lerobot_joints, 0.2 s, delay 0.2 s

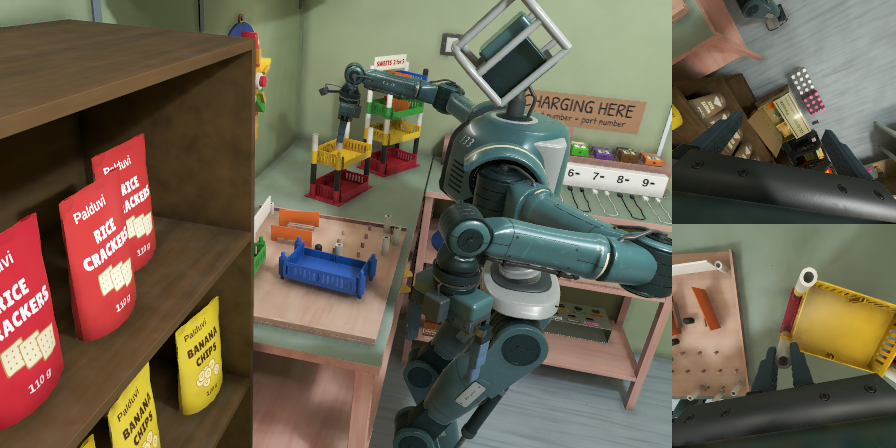R joints 97 68 -87 80 -89 92 1, 507 -462 1054, 14 3 -99, 19 -98 0, 18. L joints 90 136 -78 119 -84 100 -143, 121 559 1044, 1 0 -100, -79 61 -1, 110. Torso joints 417. Base. Camera 156 1295 1580, 17 -89 -42, -97 -22 7
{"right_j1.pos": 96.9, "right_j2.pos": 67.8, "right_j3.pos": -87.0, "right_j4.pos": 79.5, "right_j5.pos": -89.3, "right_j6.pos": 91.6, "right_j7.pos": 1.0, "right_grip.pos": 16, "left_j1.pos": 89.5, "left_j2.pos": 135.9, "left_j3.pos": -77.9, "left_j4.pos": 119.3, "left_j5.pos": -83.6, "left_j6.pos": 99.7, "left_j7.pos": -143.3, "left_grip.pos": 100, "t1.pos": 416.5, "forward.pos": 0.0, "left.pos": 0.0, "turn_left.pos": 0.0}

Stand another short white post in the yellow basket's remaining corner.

{"right_j1.pos": 95.7, "right_j2.pos": 68.3, "right_j3.pos": -87.1, "right_j4.pos": 80.0, "right_j5.pos": -89.1, "right_j6.pos": 90.2, "right_j7.pos": 1.5, "right_grip.pos": 6, "left_j1.pos": 89.5, "left_j2.pos": 135.9, "left_j3.pos": -77.9, "left_j4.pos": 119.3, "left_j5.pos": -83.6, "left_j6.pos": 99.7, "left_j7.pos": -143.3, "left_grip.pos": 100, "t1.pos": 416.5, "forward.pos": -0.1, "left.pos": -0.1, "turn_left.pos": 0.0}
